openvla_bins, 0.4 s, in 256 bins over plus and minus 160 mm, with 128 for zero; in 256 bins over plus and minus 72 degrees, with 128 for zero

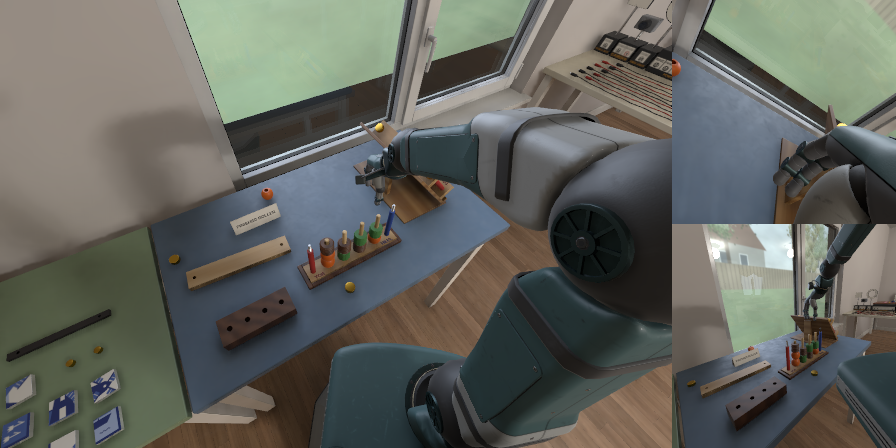R 98 -85 710, 0 62 79, -15 -78 61, 52, tips 15 13 124, 24 80 125, 6 80 125. Base. Camera 1530, 0 -59 -81

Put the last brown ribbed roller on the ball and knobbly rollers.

184 81 153 125 136 140 139 128 128 128 128 128 128 128 128 128 128 128 128
